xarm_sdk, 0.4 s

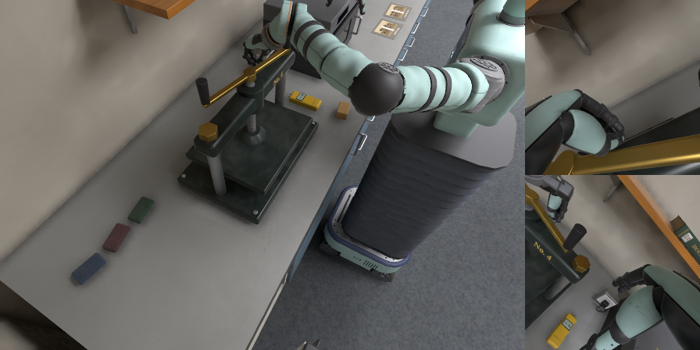R 399 74 459, 0 0 -100, 100 0 0, 81, tips 13 -10 103, 18 89 104, 3 90 105. L 565 281 354, 8 -23 -97, -98 -21 -4, 0, tips 13 -37 103, 18 -47 105, 3 -47 105. Camera 172 947 894, 28 -49 -82, -87 -49 0
right.set_servo_cartesian([398.5, 74.1, 459.4, -179.9, -0.2, 90.0])
right.set_gripper_position(850)
right.move_thumb(12.6, -10.3, 103.3)
right.move_index(17.8, 89.0, 104.3)
right.move_middle(3.4, 89.6, 105.3)
left.set_servo_cartesian([564.5, 280.7, 353.9, -177.8, -14.2, -78.7])
left.set_gripper_position(0)
left.move_thumb(12.9, -36.6, 102.6)
left.move_index(17.7, -47.0, 104.8)
left.move_middle(3.2, -46.7, 105.0)

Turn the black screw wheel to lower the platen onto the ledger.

right.set_servo_cartesian([397.3, 81.2, 459.0, -180.0, 0.1, 90.1])
left.set_servo_cartesian([499.7, 308.2, 352.3, -191.7, -6.7, -77.6])
left.set_gripper_position(85)
left.move_thumb(13.6, -26.4, 105.8)
left.move_index(18.0, -47.6, 104.8)
left.move_middle(3.3, -46.9, 105.1)
